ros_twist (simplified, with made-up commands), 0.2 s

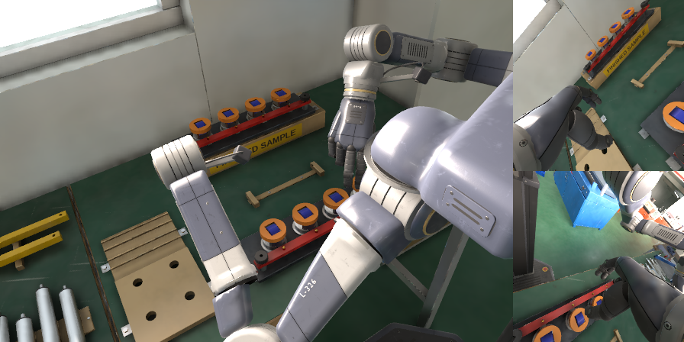R 277 115 200, -1 0 -100, -63 77 0, 65, tips 15 7 125, 24 86 125, 7 87 126, -10 40 66, -21 39 59. L 423 399 153, 0 0 -100, -96 27 0, 66, tips 15 -6 125, 24 -87 126, 6 -88 125, -10 -40 66, -22 -39 60. Base. Camera -158 553 760, 66 -33 -68, -51 -86 -8

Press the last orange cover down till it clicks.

finished: true
